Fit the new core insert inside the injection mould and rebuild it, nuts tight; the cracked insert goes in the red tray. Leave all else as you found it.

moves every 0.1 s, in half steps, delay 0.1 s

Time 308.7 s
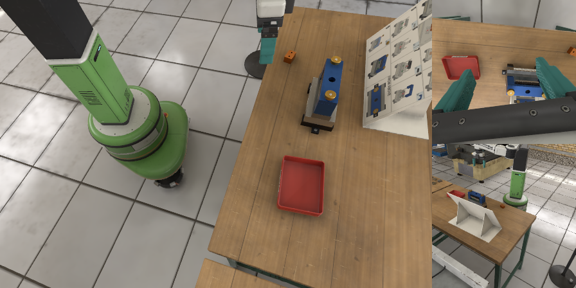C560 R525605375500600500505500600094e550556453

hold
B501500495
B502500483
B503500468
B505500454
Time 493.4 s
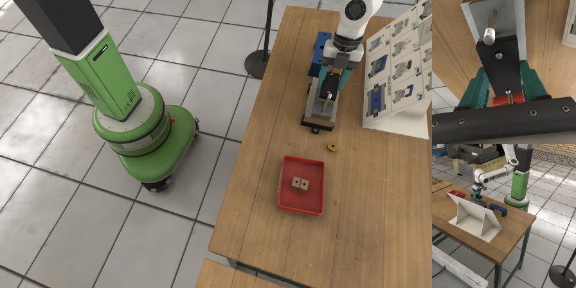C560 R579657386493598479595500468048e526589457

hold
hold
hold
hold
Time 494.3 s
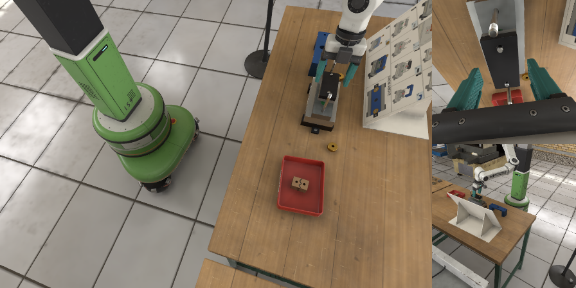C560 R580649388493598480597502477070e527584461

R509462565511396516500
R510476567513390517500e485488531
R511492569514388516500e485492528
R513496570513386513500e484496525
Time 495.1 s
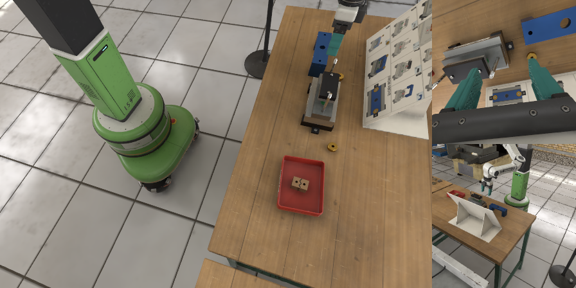C560 R584643416497599490522510597073e520583472

R510534570510386506500e480518513
R510546570508386505500e480522509
R511550569508386503500e480526506
R511552566509390501500e480528502
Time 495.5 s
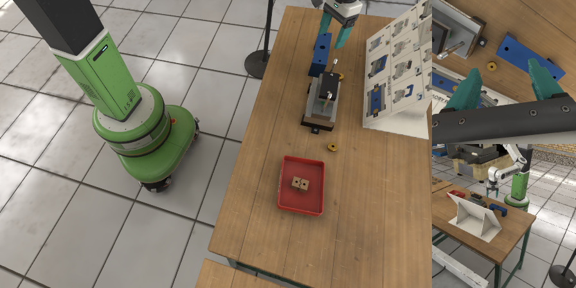C560 R587650430498600495443503582073e515588474

R509556557507406500500e485528498
R506558544506428499500
R502538523503460499500
hold
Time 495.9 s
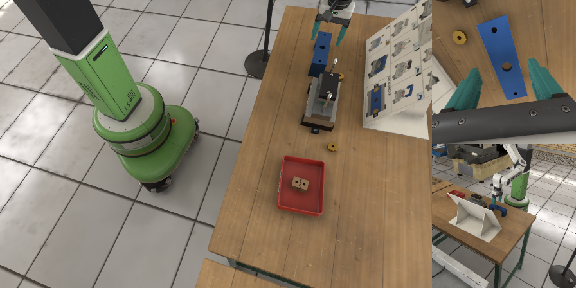C560 R588662441500600499406500534073e513593473

R502498501501498498500
hold
hold
R503524507
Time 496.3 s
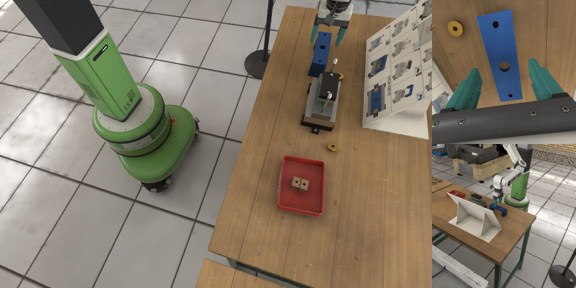C560 R588662441500600500405500532073e513593473

R504546512
R502552508
R501540503
R499524502
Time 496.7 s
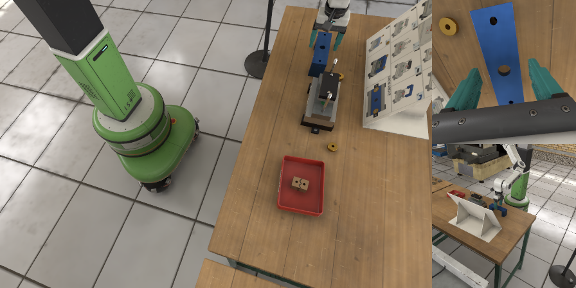C560 R589671443500600500405500532073e513597471

hold
R500500500
R501498498500500500460
R500498500500500500460
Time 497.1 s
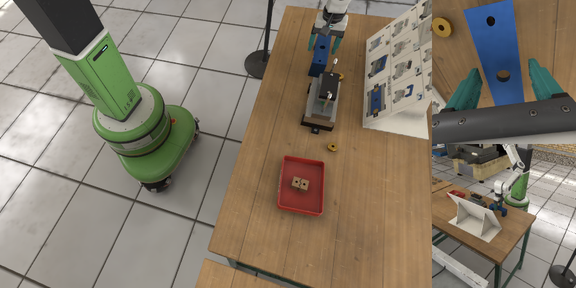C560 R589673443500600500405500532073e513597470

R500500500500500500460
hold
R498500499500500500460
R498498499500500500460
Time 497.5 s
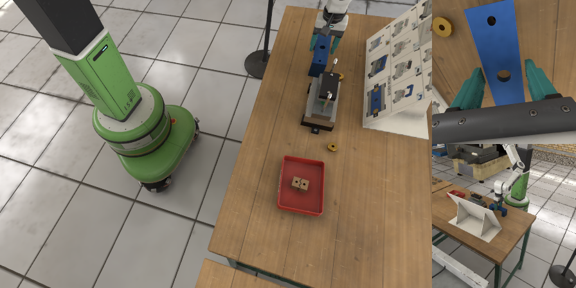C560 R589673443500600500405500532054e513597470

R500498500500500500460
R500498500500500500490
R500498500500500500490
R500498500500500500490
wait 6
R500460493500512500500e503480514
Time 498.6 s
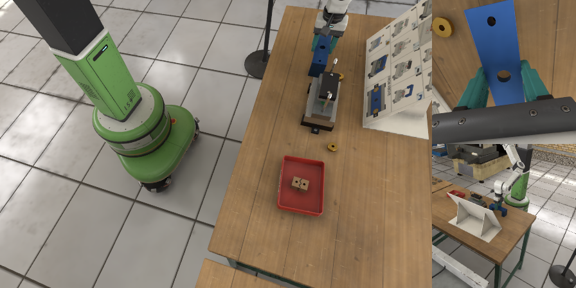C560 R589673443500600500405500532050e513597470

R497422482500528500500e507464523
R495396464500560500500e513452525
R489394443500592500500e520450517
R489398431500610500500e528446508
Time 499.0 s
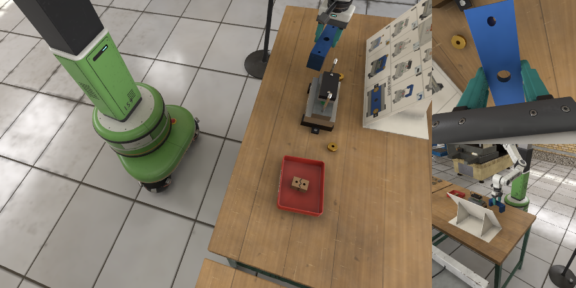C560 R588656436500600500426500567050e515589474

R488402429500614500500e532442501
R489406427500614500500e535444494
R488408426500614500500e536444487
R486422428500614500500e535450482
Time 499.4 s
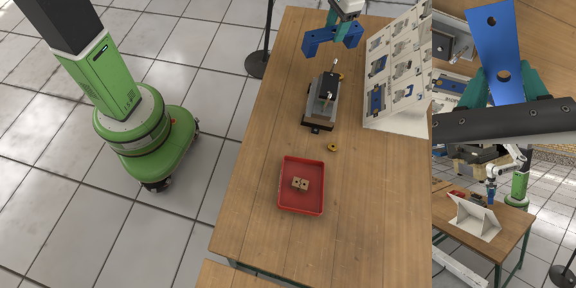C560 R585637421500600500499500600050e521578474

R488438429500612500500e534456476
R488460429500612500500e533466471
R488474429500614500500e532470468
R488484429500614500500e529478466
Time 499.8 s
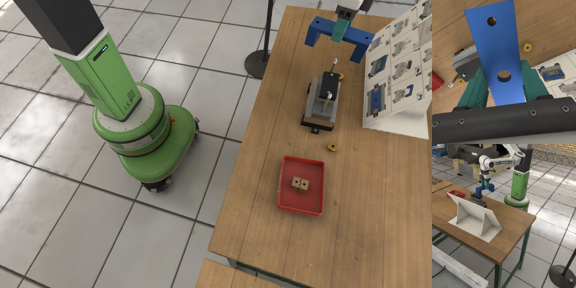C560 R583628406500600500573500568050e528570468

R487484430500610500500e528480463
R488486436500600500500e525482464
R489490443500590500500e521488466
R491496450500580500500e517492468
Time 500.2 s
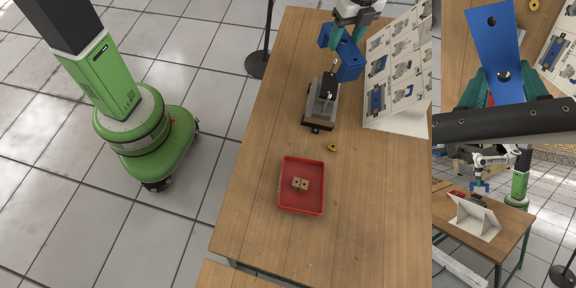C560 R580627393499600500600501501050e533567460

R492502457498570499500e514496474
R495516473498542499500e508502484
R499526490500516500500
R498518499
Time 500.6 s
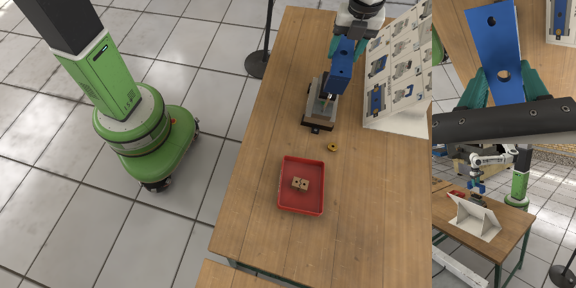C560 R580631387500600500595500468050e535568456

hold
hold
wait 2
R502498501
R503502499500502500500
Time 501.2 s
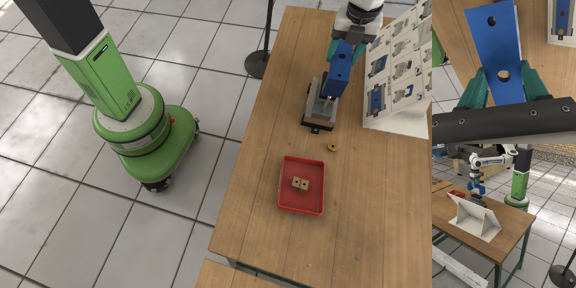C560 R579632387499600500595501468050e535569456

R503504499
R500504500
R499504502
R499504502
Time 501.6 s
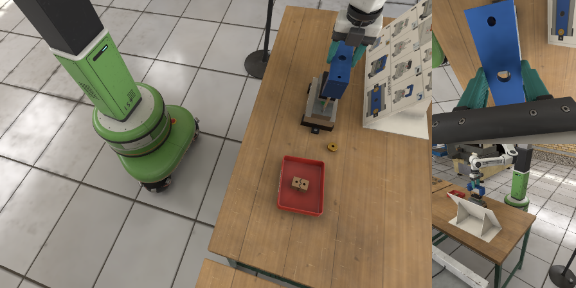C560 R580633387500600500594501467050e535569456

R500504500
hold
hold
hold
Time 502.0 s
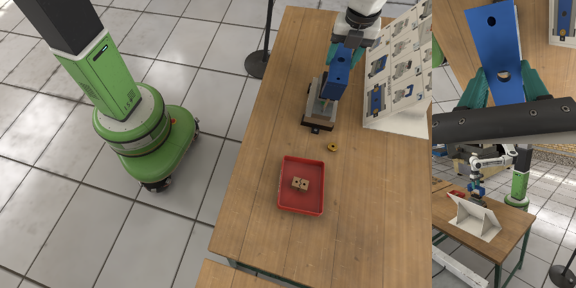C560 R580635387499600500595501468050e535570456

R503498499501500503500
R506502499503500507500
R506508499
R503510499
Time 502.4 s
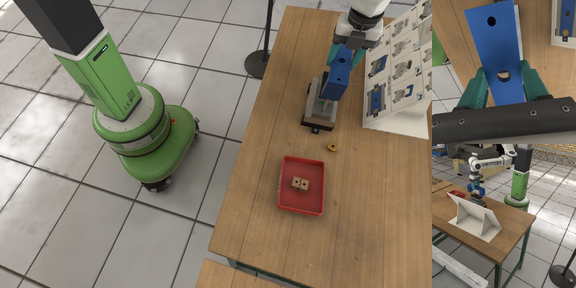C560 R580636387495600502595506468050e536571453

R503510499
R503508499
R503504499
hold
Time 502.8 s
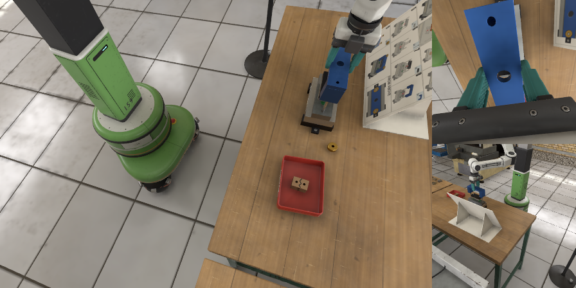C560 R580638387495600502595505468050e536572453

R503498499
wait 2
R500514500497500493500
R497534501496500491500
R499552502496500491500
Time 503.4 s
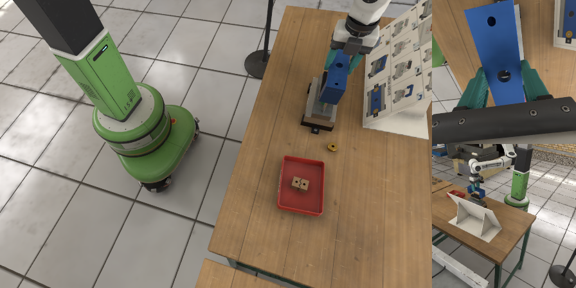C560 R580642387498600500595502468050e534574454

R499558502
R500552500e495522492
R500540500500502500522
R500518500
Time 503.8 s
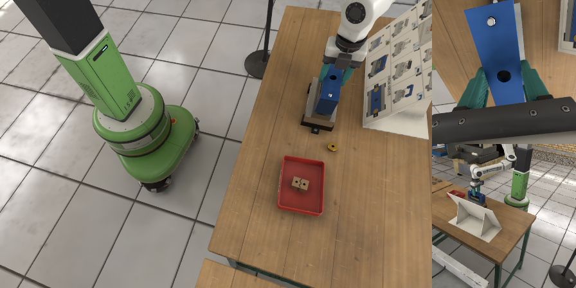C560 R580653387499600500595501468050e533580453

R502504501501500498500
R502502501
hold
hold
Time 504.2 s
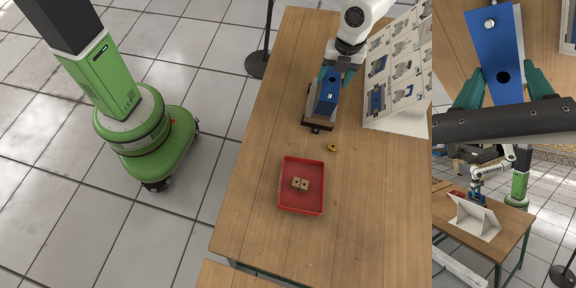C560 R580654387500600500595500468069e533580453

hold
hold
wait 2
R502468504
R509438513
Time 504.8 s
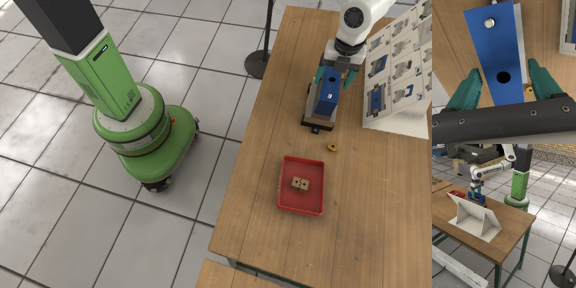C560 R580654387500600500595500467072e533579454

R526436538
R541458559499500502478
R554478576e496474526
R556490580500500500500
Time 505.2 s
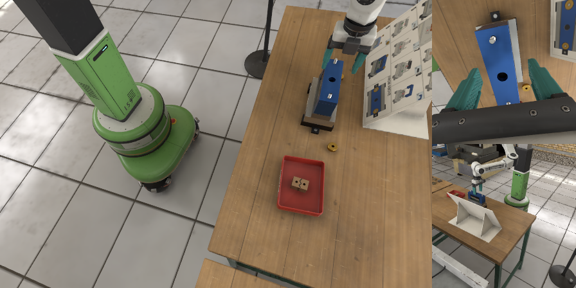C560 R586643396500600500595500468072e533573458

R550504571
R539520558
R533552549
R531582545
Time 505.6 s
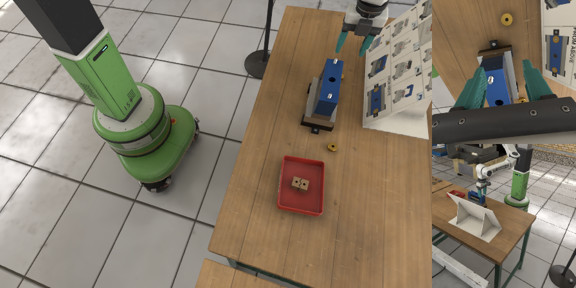C560 R596645410499600500595500467050e532575460

R530602542
R531608541
R524602534
R517588525
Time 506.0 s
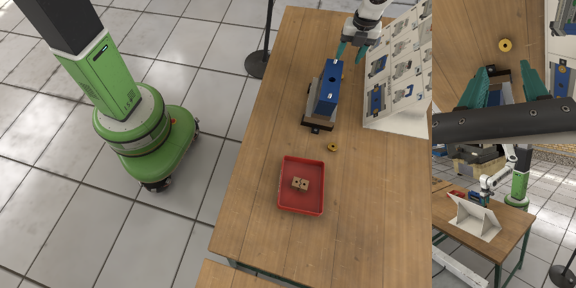C560 R602666419499600500595501468050e531585452

R509552513
hold
hold
hold
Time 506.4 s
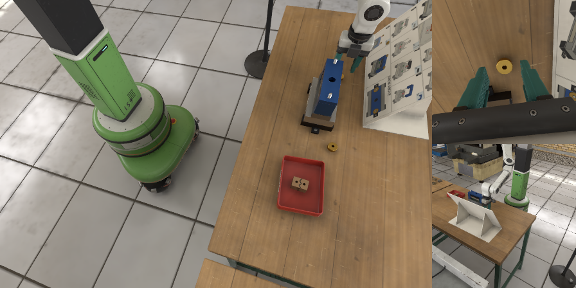C560 R604675421500600500595500467050e531588448

R500500500
R498510496
R496530491e502508482
R496542488e501514472
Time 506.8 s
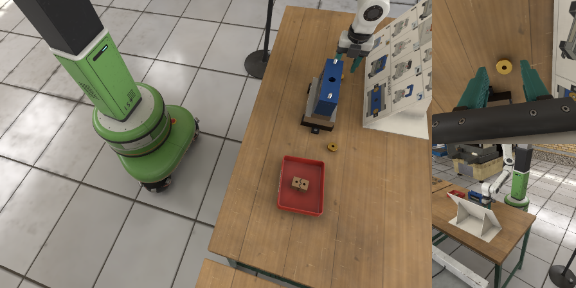C560 R604677421500600500595500468050e532589446

R497542493e502516471
R498532496
hold
hold
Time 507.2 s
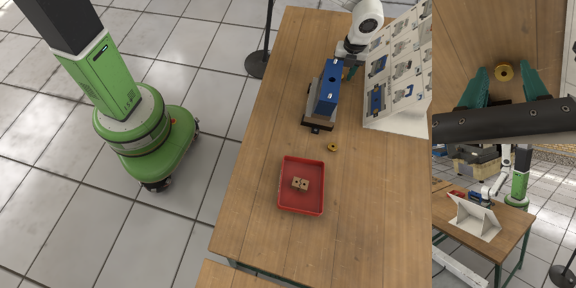C560 R603685419500600500595500468050e532591442

hold
R499500502500500500460
R499500502500500500460
R500500500500500500460
hold
